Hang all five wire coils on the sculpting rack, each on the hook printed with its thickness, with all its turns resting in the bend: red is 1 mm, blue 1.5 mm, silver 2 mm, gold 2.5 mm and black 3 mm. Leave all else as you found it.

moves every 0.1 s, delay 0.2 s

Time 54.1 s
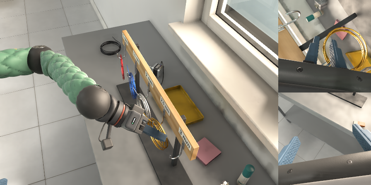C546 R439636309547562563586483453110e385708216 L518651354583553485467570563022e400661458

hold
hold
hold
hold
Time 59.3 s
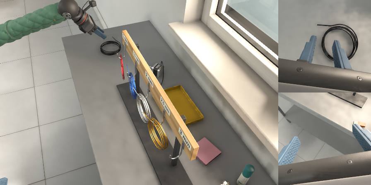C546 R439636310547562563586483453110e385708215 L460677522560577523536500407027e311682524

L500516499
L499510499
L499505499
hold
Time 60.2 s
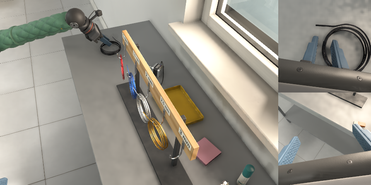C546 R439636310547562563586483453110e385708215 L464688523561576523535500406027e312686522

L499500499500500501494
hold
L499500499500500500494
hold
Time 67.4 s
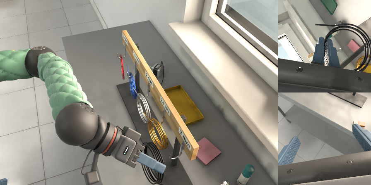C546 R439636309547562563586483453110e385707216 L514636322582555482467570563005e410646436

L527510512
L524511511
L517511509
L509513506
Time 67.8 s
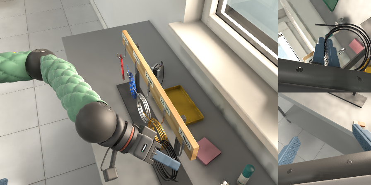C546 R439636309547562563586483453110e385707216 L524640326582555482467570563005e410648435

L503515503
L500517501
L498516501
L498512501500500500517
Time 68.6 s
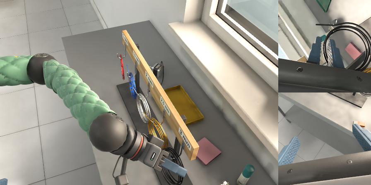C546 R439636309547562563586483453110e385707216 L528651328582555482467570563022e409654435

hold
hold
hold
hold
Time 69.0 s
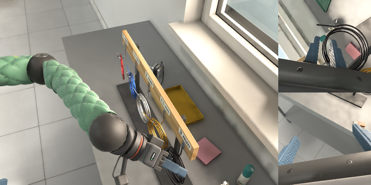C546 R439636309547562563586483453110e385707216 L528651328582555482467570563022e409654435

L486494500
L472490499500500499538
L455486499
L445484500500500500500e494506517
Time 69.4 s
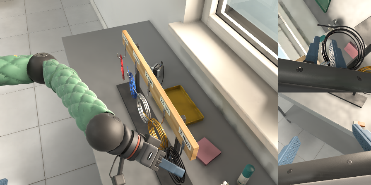C546 R439636309547562563586483453110e385707216 L524650328582555482467570563022e409654436

L440484502e493505519
L442487503e493505518
L454489503
L467493503
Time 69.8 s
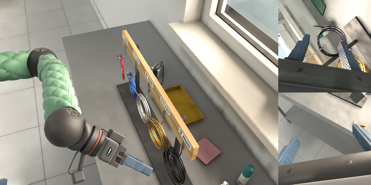C546 R439636309547562563586483453110e385708216 L502644328582554482468570563060e406654445

L484495502
hold
L498498501
hold
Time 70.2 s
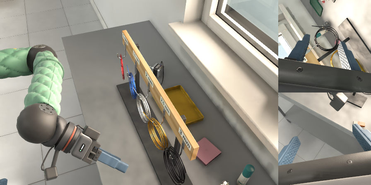C546 R439636309547562563586483453110e385708216 L490642328582554482468570563060e404654450

hold
hold
hold
hold
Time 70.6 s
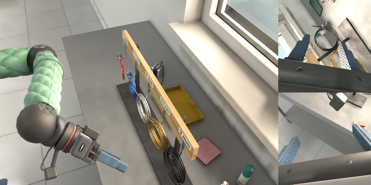C546 R439636309547562563586483453110e385708216 L490642328582554482467570563060e404654450

hold
hold
hold
hold
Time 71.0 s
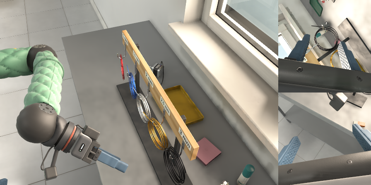C546 R439636309547562563586483453110e385708216 L490642328582554482467570563060e404654450

done
